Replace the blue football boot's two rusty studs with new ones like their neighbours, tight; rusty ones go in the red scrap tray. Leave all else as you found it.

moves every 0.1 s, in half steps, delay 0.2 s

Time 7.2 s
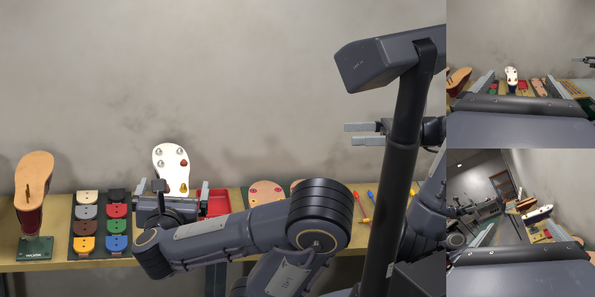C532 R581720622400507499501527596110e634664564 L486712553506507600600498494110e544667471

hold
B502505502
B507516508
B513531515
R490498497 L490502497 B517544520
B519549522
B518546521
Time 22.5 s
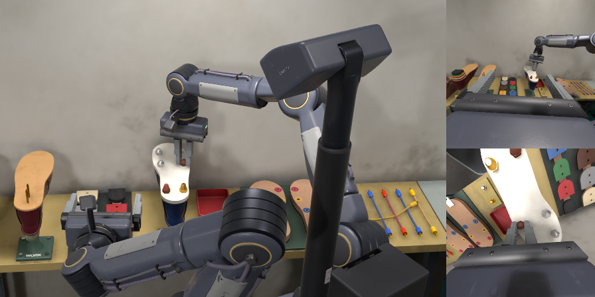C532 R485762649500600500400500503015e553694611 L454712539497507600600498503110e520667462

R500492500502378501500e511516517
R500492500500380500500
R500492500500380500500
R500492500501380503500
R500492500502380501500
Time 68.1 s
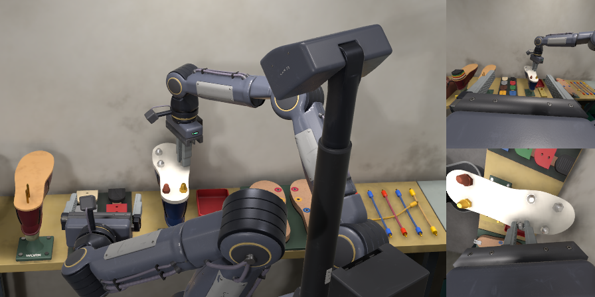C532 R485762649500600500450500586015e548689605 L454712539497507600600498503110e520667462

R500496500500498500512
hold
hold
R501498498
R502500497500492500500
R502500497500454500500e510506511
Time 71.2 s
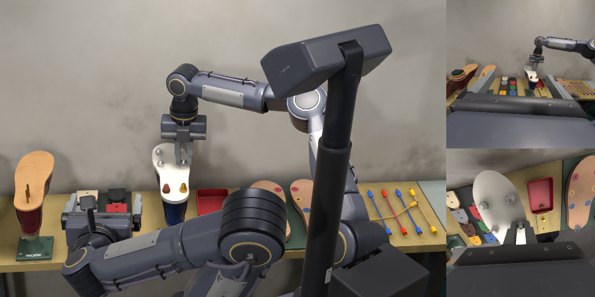C532 R485762649501600500600499501015e557703619 L454712539497507600600498503110e520667462

R499498497501546503500
R499498497500588500500
R499498497500608500500e496492492
R498498499502614501500
R498498499500614500500
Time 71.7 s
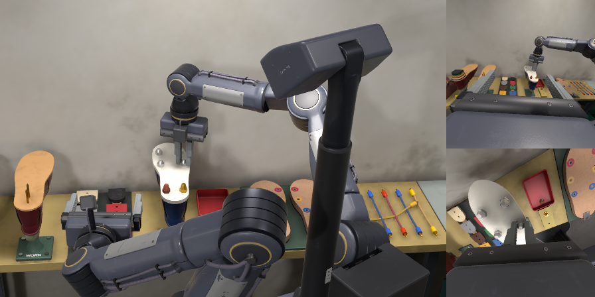C532 R485762649501600500591499459015e556701618 L454712539497507600600498503110e520667462

R498498499500616500500
R498496499502614501500
R498496499502616501500e495488489
R498496499502616501500
R498496499502614501500
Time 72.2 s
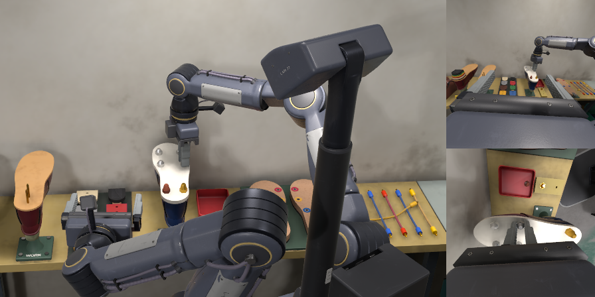C532 R485762649500600500510500401015e555697615 L454712539497507600600498503110e520667462

R498496499502616501500
R498496499500614500500
R498496499500616500500e492490487
R498496499502614501500
R498496499502614501500
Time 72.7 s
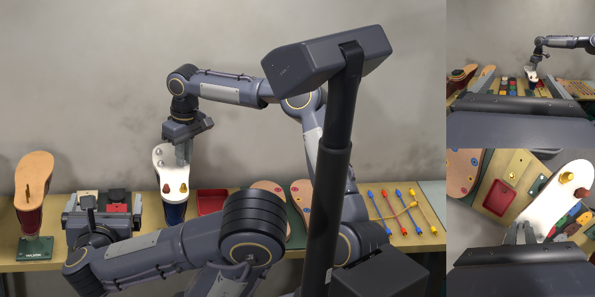C532 R485762649500600499419500442015e552694611 L454712539497507600600498503110e520667462

R498496499502618501500
R498496499502618501500
R498496499500614500500e490492489
R498496499500614500500
R498496499501608498500
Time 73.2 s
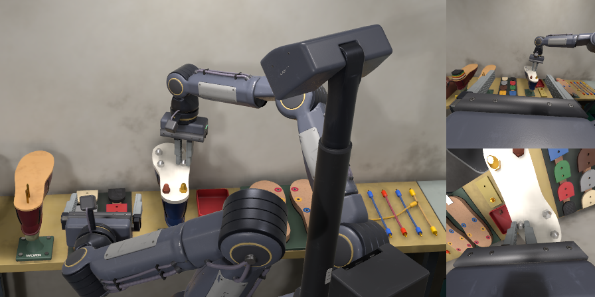C532 R485762649500600500409500541015e550691608 L454712539497507600600498503110e520667462

R500496500503570499500
R500496500502526501500
hold
hold
R498496499502498501512
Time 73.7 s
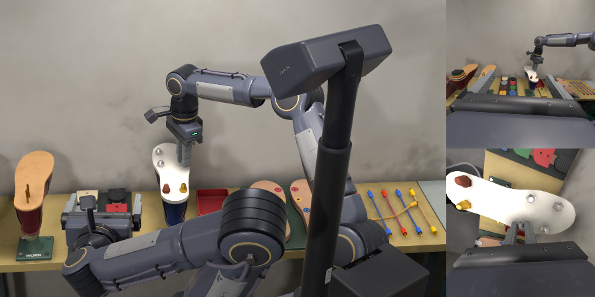C532 R485762649500600500450501587015e548689606 L454712539497507600600498503110e520667462

hold
hold
hold
R503498499500492500500
R504500498500454500500
R503500499500412500500
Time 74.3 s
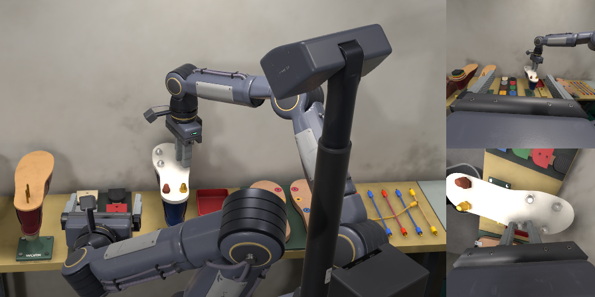C532 R484762649500600500449500586027e548689606 L454712539497507600600498503110e520667462

R503500499500388500500
R501498498500384500500e513516520
R501500498500386500500
R503500499500386500500
R501498498500384500500
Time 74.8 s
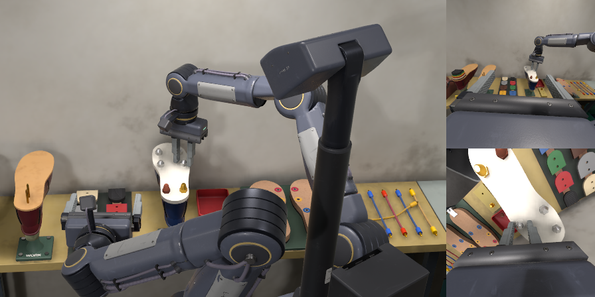C532 R484762649500600500402500520027e551692609 L454712539497507600600498503110e520667462

R501498498500386500500
R501498498500384500500
R503498499500386500500
R503498499500384500500e510518518
R501500498500382500500
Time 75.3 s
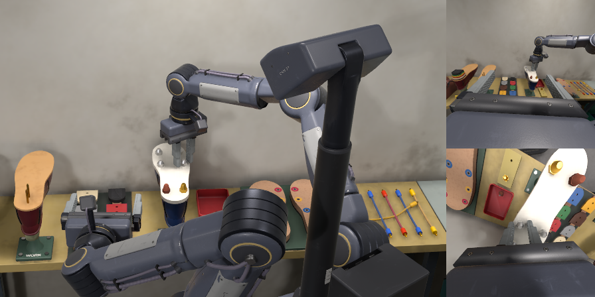C532 R485762649500600500433500426027e553695613 L454712539497507600600498503110e520667462

R501500498500384500500
R501498498500386500500
R501498498500384500500
R501498498500386500500
R501498498502384501500e507518514
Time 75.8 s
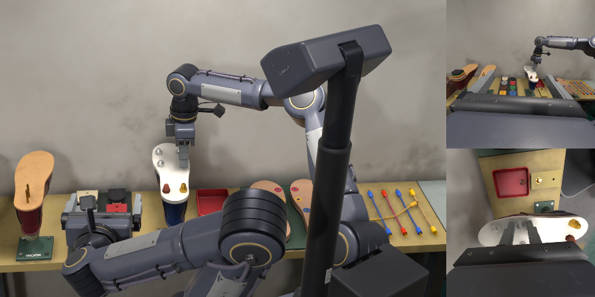C532 R485762649500600500541500409027e555698616 L454712539497507600600498503110e520667462

R501500498502386501500
R501500498500386500500
R501498498500394500473
R501498498500430500500
hold
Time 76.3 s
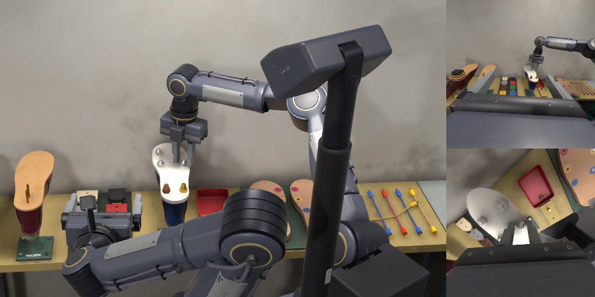C532 R484762649500600500599500488027e557702619 L454712539497507600600498503110e520667462

R501498498500496500500
hold
hold
R499498497502508501500
R499498497502550501500
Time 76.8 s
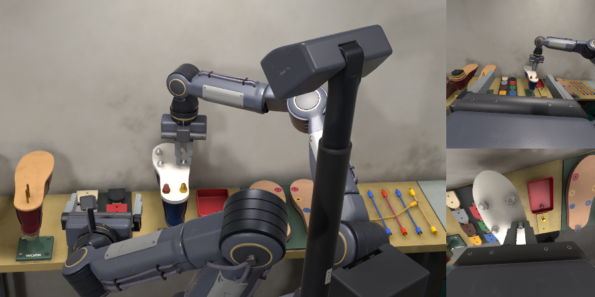C532 R485762649501600500600499500015e557703619 L454712539497507600600498503110e520667462

R499498497500594500500e497492493
R498498499500616500500
R498498499502618501500
R498498499502620501500
R498498499502622501500e497488491
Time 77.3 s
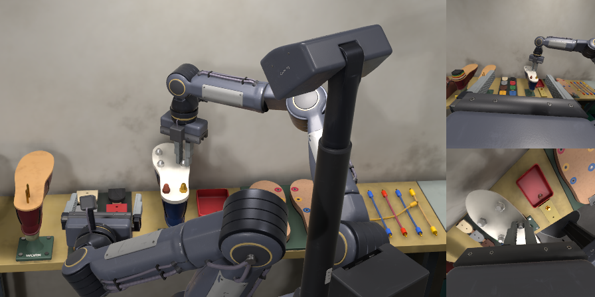C532 R485762649501600500579499439015e556700617 L454712539497507600600498503110e520667462

R498498499502620501500
R498498499502620501500
R498498499502620501500
R498498499502620501500
R498498499502622501500
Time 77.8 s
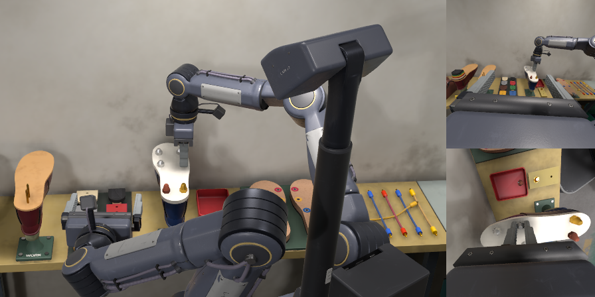C532 R485762649501600500482500402015e554696614 L454712539497507600600498503110e520667462

R498498499502622501500e493488488
R498498499502622501500
R498498499502618501500
R498498499502620501500
R498498499502612501500
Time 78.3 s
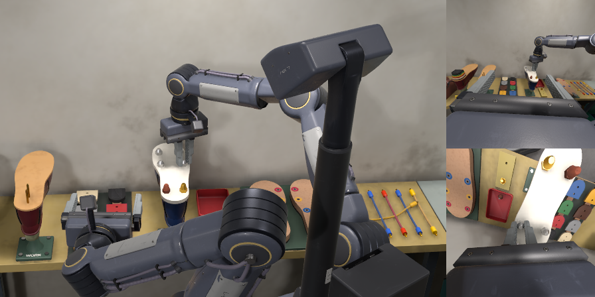C532 R485762649500600500404500471015e552693611 L454712539497507600600498503110e520667462

R498498499502572501500
R499498497500530500500
hold
hold
R498498499500502500511
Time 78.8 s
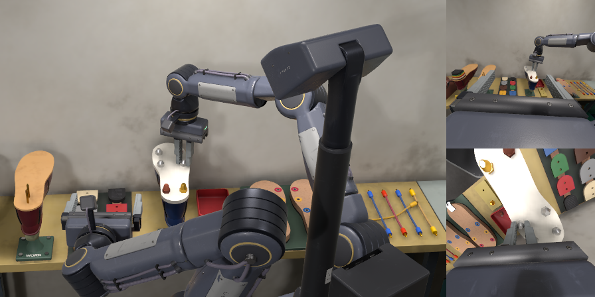C532 R485763649500600500406500534016e550691608 L454712539497507600600498503110e520667462

hold
hold
hold
R501498498500502500500
hold
R504494498
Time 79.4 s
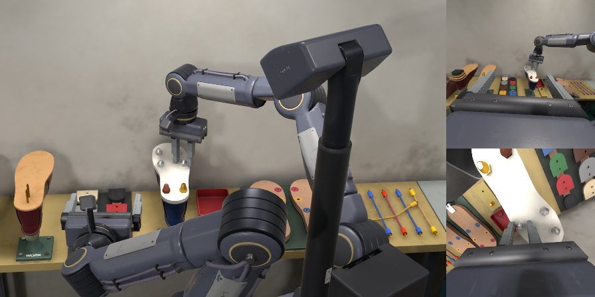C532 R484763649500600500406500534027e550691608 L454712539497507600600498503110e520667462

R501476498
R499458494500506500500
R492452468500532500500
R485460440500560500500e501472469
R477480418500580500500e498468463
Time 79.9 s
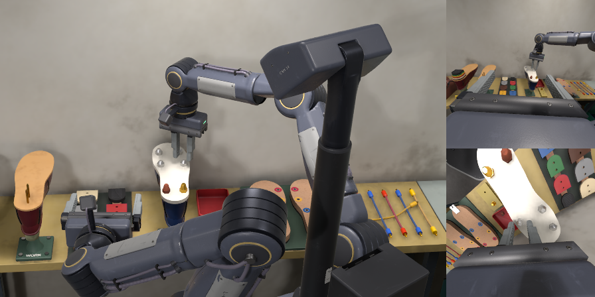C532 R484756647500600500410500543027e550688606 L454712539497507600600498503110e520667462

R476500410500592500500e493468460
R476508410500594500500
R477508418500586500500
R482508436500568500500
R489504455500548500500
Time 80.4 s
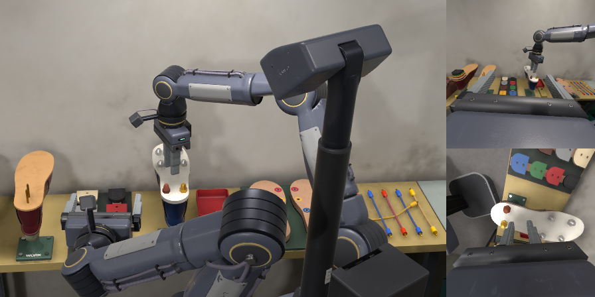C532 R477755625500600500466500594027e548680595 L454712539497507600600498503110e520667462

R497500479500524500500
R499498490
hold
hold
hold
hold
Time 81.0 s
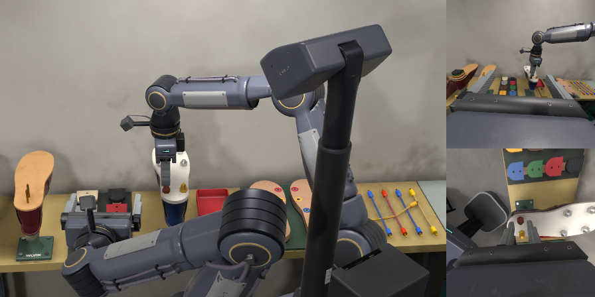C532 R476755619501600500487500599027e546679592 L454712539497507600600498503110e520667462

R503500499
R504500501
R504500501
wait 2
R503508499
R504518498
R504524498
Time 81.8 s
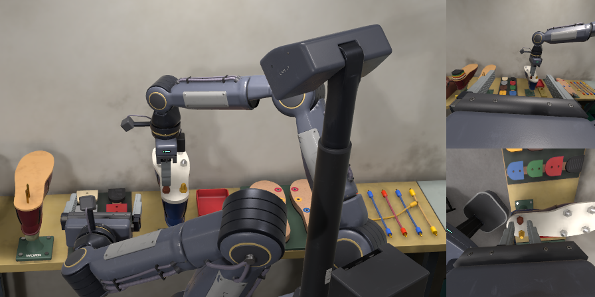C532 R476756619501600500487500599027e547679592 L454712539497507600600498503110e520667462

R503524499
R503522499
R501516498
R502506497
R501500498501500503500
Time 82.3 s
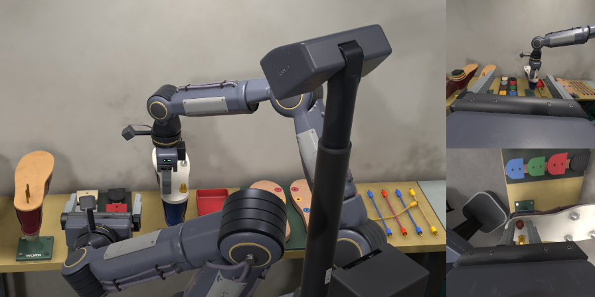C532 R476762619501600500487500599027e546680593 L454712539497507600600498503110e520667462

hold
R501498498500500500473
hold
hold
hold
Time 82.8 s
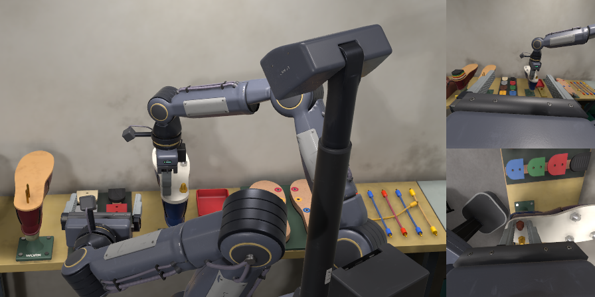C532 R476763619500600500487500599019e546680593 L454712539497507600600498503110e520667462

hold
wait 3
R503498499500454500500
R503496499500408500500e513510523
R503496499500388500500
R503494499500388500500
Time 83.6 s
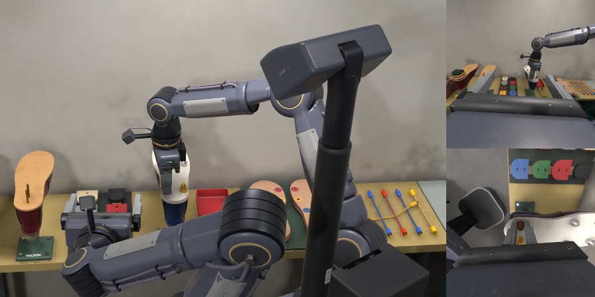C532 R476763619500600500457500590015e547681595 L454712539497507600600498503110e520667462

R501492498500388500500
R501492498500386500500
R501492498499386502500e512516525
R501492498499390502500e512516525
R501492498500388500500e509516523
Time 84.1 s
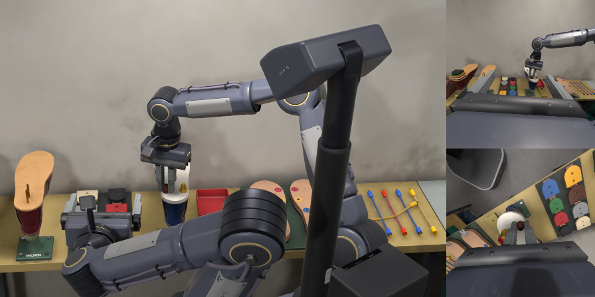C532 R476763619500600500400500510015e550684601 L454712539497507600600498503110e520667462

R501492498500386500500
R501492498500388500500
R501492498500386500500
R501492498500388500500
R501492498500388500500e507520522
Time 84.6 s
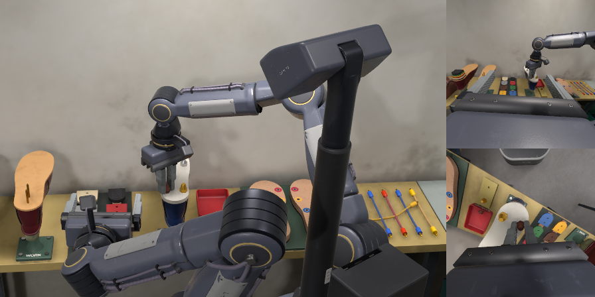C532 R476763619500600500440500420015e552688606 L454712539497507600600498503110e520667462

R501492498500388500500e506522523
R501492498500388500500e506520520
R501492498500390500500
R501492498500386500500
R501492498500384500500
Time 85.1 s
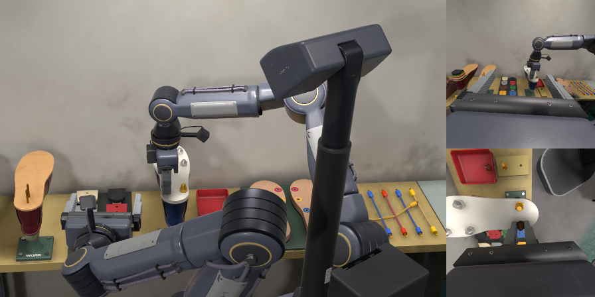C532 R476763619500600500536500407015e553693612 L454712539497507600600498503110e520667462

R501492498501388503500
R501492498501386503500e504524519
R501492498500386500500
R501492498500386500500
R501492498502396501500
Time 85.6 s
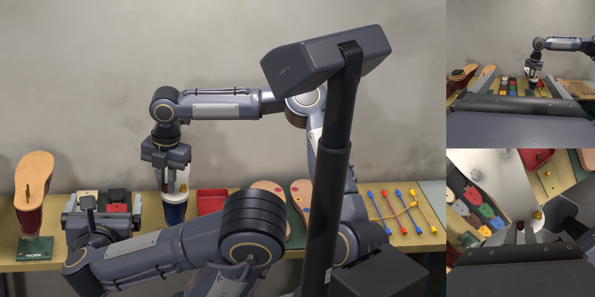C532 R476762619501600500600499493015e554699616 L454712539497507600600498503110e520667462

R501492498500432500500
R500492500500474500500
hold
hold
R501492498499502502512
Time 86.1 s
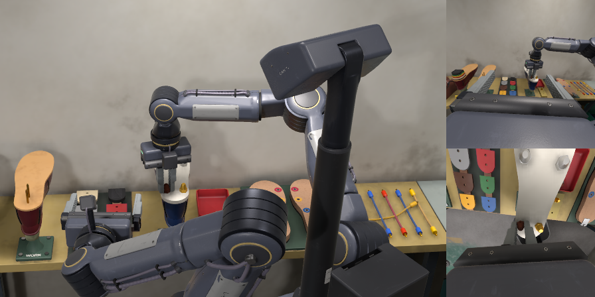C532 R476762619500600500594500534015e554701617 L454712539497507600600498503110e520667462

hold
hold
hold
R503500499
hold
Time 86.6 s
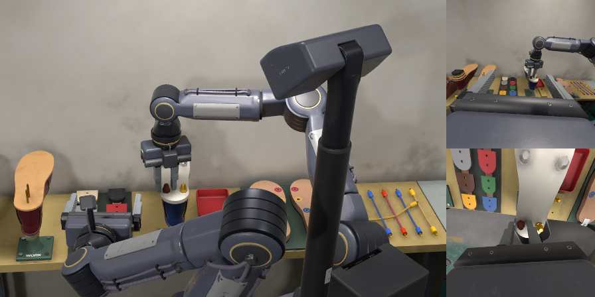C532 R476761619500600500594500533027e554701617 L454712539497507600600498503110e520667462

R503502499500508500500
R501500498500546500500e499496497
R501500498501588498500
R503500499501610498500
R501500498500616500500e500482486
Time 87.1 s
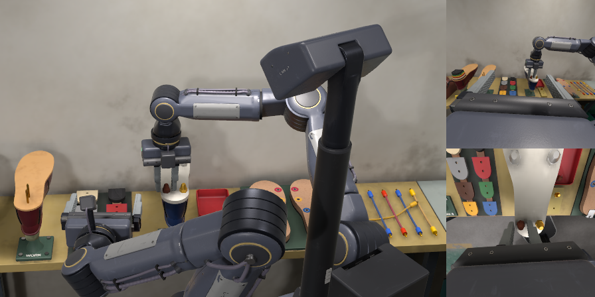C532 R476762619500600500600500502027e554699616 L454712539497507600600498503110e520667462

R501500498500616500500
R503502499500616500500
R501498498502614501500
R502500497500616500500e497482486
R501498498500616500500
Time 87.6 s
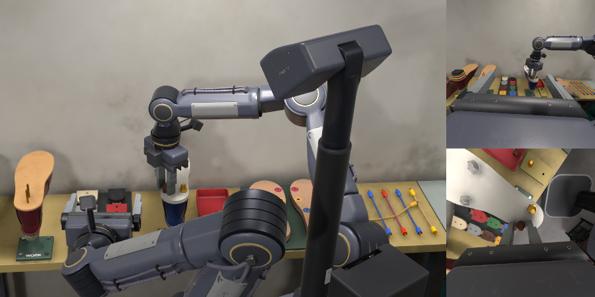C532 R476763619500600500552500415027e553694612 L454712539497507600600498503110e520667462

R503500499500614500500
R501498498500616500500
R501498498500614500500e495486482
R501496498500618500500
R503498499500614500500
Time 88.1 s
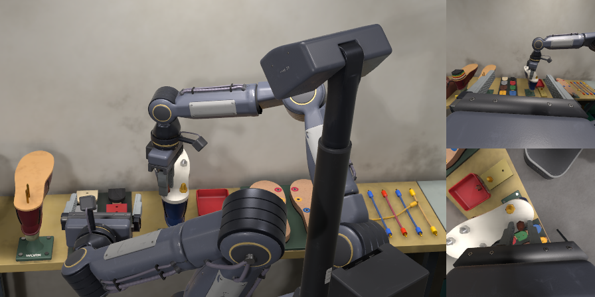C532 R476763619500600500451500413027e552689607 L454712539497507600600498503110e520667462

R503498499500616500500
R501498498502614501500
R501498498502614501500e495486482
R501498498500616500500
R503500499499616502500
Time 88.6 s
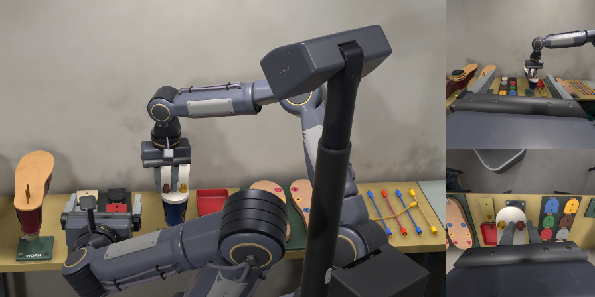C532 R476762619500600501400500498027e550684601 L454712539497507600600498503110e520667462

R503498499499608502473
R503498499500568500500
R501498498500524500500
hold
hold
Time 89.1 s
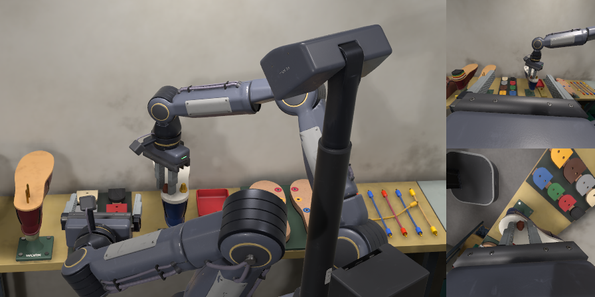C532 R476762619500600500424500565017e548682597 L454712539497507600600498503110e520667462

hold
R501498498500492500500
R501498498500454500500
R501496498500412500500
R501496498502390501500e512516525
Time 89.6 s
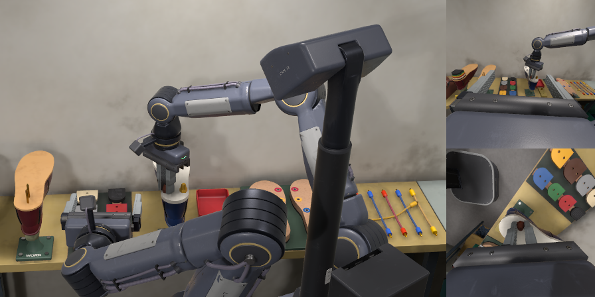C532 R476762619500600500416500554015e548682598 L454712539497507600600498503110e520667462

R501494498502384501500
R500492500500382500500
R500492500500384500500
R500492500499384502500
R500492500499386502500e511516524
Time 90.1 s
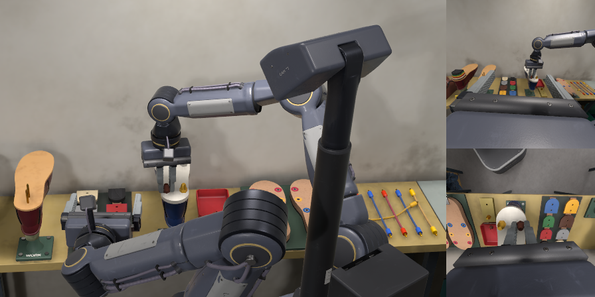C532 R476762619500600500410500456015e551686604 L454712539497507600600498503110e520667462

R500492500502386501500e509518523
R500492500502386501500e507518522
R500492500500386500500e507518519
R501492498499384502500e507518519
R501492498501384503500e507518519
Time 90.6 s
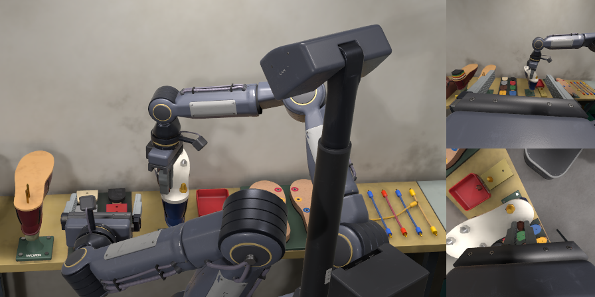C532 R476762619501600500504500400015e553691609 L454712539497507600600498503110e520667462

R501492498502386501500e505520518
R501492498500384500500
R501492498500384500500
R501492498499384502500
R501492498500384500500
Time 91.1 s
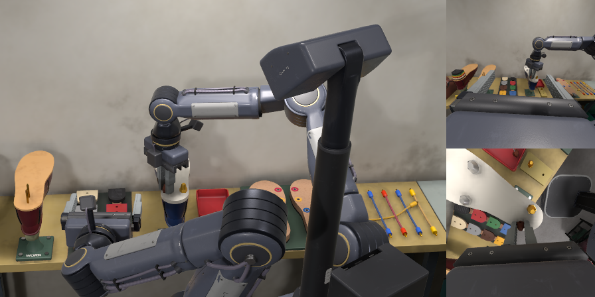C532 R476762619500600500583500444015e554696614 L454712539497507600600498503110e520667462

R501492498500386500500e502522516
R501492498500392500500e501524517
R501492498499432502500
R501492498500474500500
hold
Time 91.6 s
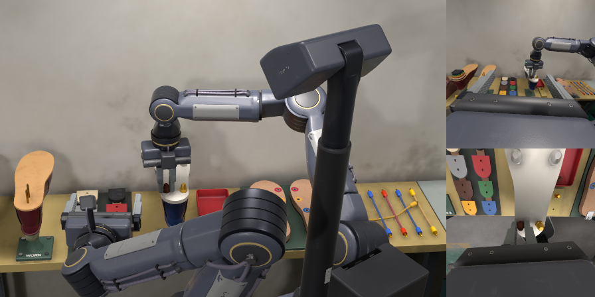C532 R476762619500600500594500533015e554702618 L454712539497507600600498503110e520667462

hold
R501492498499502502512
hold
R501492498500500500500
hold
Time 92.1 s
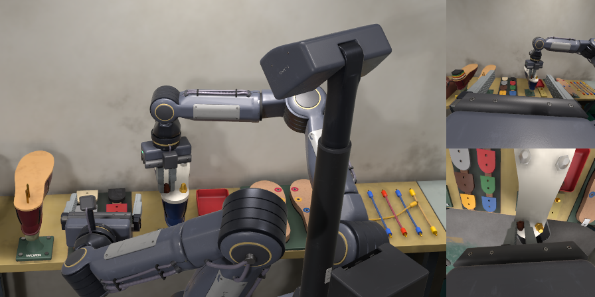C532 R476762619499600500594501533021e555701618 L454712539497507600600498503110e520667462

R503502499500508500500
R503504499500546500500
R503502499500588500500
R501500498500610500500
R501500498500616500500e497484486
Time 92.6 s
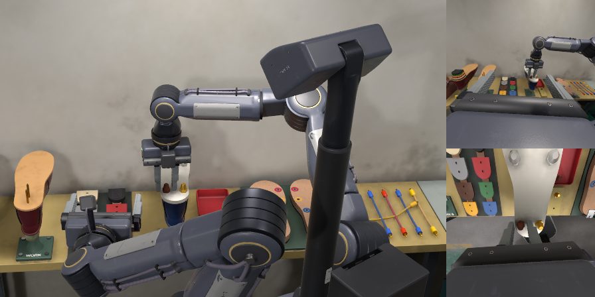C532 R476762619500600500600500502027e554699616 L454712539497507600600498503110e520667462

R501502498500614500500
R503502499500614500500
R503498499500614500500
R501498498500616500500e495482485
R501498498500616500500
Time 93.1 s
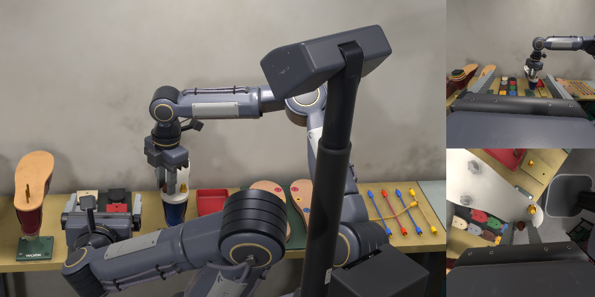C532 R476762619500600500542500409027e554694612 L454712539497507600600498503110e520667462

R503500499500614500500
R501498498500616500500
R501498498500616500500
R501498498499616502500e495486485
R503498499499616502500
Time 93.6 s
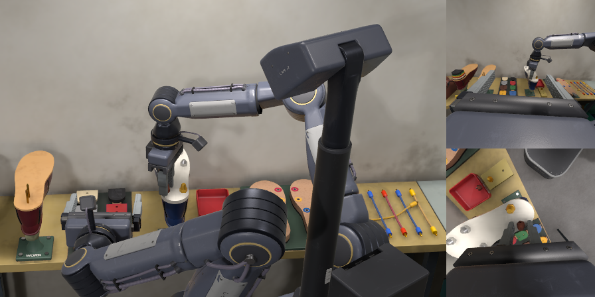C532 R476762619500600500452501412027e552689607 L454712539497507600600498503110e520667462

R503498499500616500500
R501498498500614500500
R501498498500616500500
R503498499500614500500e493488481
R501498498500614500500
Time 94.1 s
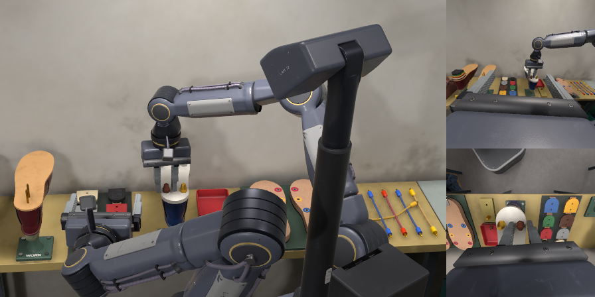C532 R476762619500600500400500499027e550684601 L454712539497507600600498503110e520667462

R501498498500608500473
R501498498500568500500
hold
R503500499502504501500
hold
